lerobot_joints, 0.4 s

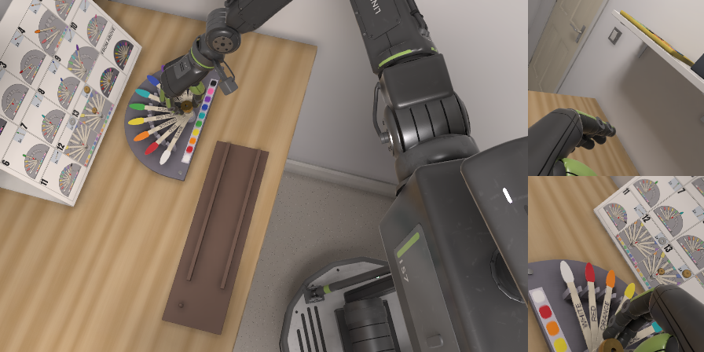R joints -12 102 -31 97 115 -10 -19, 384 -523 61, -1 0 -100, 99 10 -1, 19, tips 15 30 124, 24 64 125, 6 64 125, -9 41 57, -21 41 52. L joints 62 41 -43 139 22 -98 136, 491 129 412, 70 -62 -35, -65 -76 3, 96, tips 15 12 123, 21 -106 124, 4 -106 125, -13 -107 122, -28 -104 102. Torso joints 472. Base. Camera 309 59 1035, -6 -37 -93, -98 18 -1
{"right_j1.pos": -11.9, "right_j2.pos": 101.5, "right_j3.pos": -31.0, "right_j4.pos": 96.9, "right_j5.pos": 114.6, "right_j6.pos": -10.5, "right_j7.pos": -19.0, "right_grip.pos": 20, "right_thumb_x.pos": 15.4, "right_thumb_y.pos": 30.4, "right_thumb_z.pos": 123.8, "right_index_x.pos": 23.8, "right_index_y.pos": 64.4, "right_index_z.pos": 125.3, "right_middle_x.pos": 6.5, "right_middle_y.pos": 64.2, "right_middle_z.pos": 124.8, "right_ring_x.pos": -9.5, "right_ring_y.pos": 40.9, "right_ring_z.pos": 57.3, "right_little_x.pos": -21.4, "right_little_y.pos": 40.6, "right_little_z.pos": 52.0, "left_j1.pos": 61.7, "left_j2.pos": 41.3, "left_j3.pos": -42.7, "left_j4.pos": 139.1, "left_j5.pos": 21.8, "left_j6.pos": -98.5, "left_j7.pos": 136.3, "left_grip.pos": 100, "left_thumb_x.pos": 15.0, "left_thumb_y.pos": 12.0, "left_thumb_z.pos": 123.1, "left_index_x.pos": 21.1, "left_index_y.pos": -105.6, "left_index_z.pos": 124.2, "left_middle_x.pos": 4.0, "left_middle_y.pos": -106.2, "left_middle_z.pos": 125.3, "left_ring_x.pos": -12.6, "left_ring_y.pos": -106.9, "left_ring_z.pos": 121.5, "left_little_x.pos": -28.1, "left_little_y.pos": -104.4, "left_little_z.pos": 102.2, "t1.pos": 471.7, "forward.pos": 0.0, "left.pos": 0.0, "turn_left.pos": 0.0}

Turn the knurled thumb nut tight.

{"right_j1.pos": -40.5, "right_j2.pos": 124.1, "right_j3.pos": -25.9, "right_j4.pos": 102.5, "right_j5.pos": 124.6, "right_j6.pos": 15.0, "right_j7.pos": 3.7, "right_grip.pos": 4, "right_thumb_x.pos": 17.2, "right_thumb_y.pos": 43.6, "right_thumb_z.pos": 120.4, "right_index_x.pos": 22.6, "right_index_y.pos": 56.8, "right_index_z.pos": 123.3, "right_middle_x.pos": 5.7, "right_middle_y.pos": 58.1, "right_middle_z.pos": 122.8, "right_ring_x.pos": -10.3, "right_ring_y.pos": 42.8, "right_ring_z.pos": 55.8, "right_little_x.pos": -21.2, "right_little_y.pos": 41.0, "right_little_z.pos": 51.6, "left_j1.pos": 61.7, "left_j2.pos": 41.3, "left_j3.pos": -42.6, "left_j4.pos": 139.2, "left_j5.pos": 21.8, "left_j6.pos": -98.5, "left_j7.pos": 136.4, "left_grip.pos": 100, "left_thumb_x.pos": 15.0, "left_thumb_y.pos": 12.0, "left_thumb_z.pos": 123.1, "left_index_x.pos": 21.1, "left_index_y.pos": -105.6, "left_index_z.pos": 124.2, "left_middle_x.pos": 4.0, "left_middle_y.pos": -106.2, "left_middle_z.pos": 125.3, "left_ring_x.pos": -12.6, "left_ring_y.pos": -106.9, "left_ring_z.pos": 121.5, "left_little_x.pos": -28.2, "left_little_y.pos": -104.4, "left_little_z.pos": 102.2, "t1.pos": 471.7, "forward.pos": 0.0, "left.pos": 0.0, "turn_left.pos": 0.0}
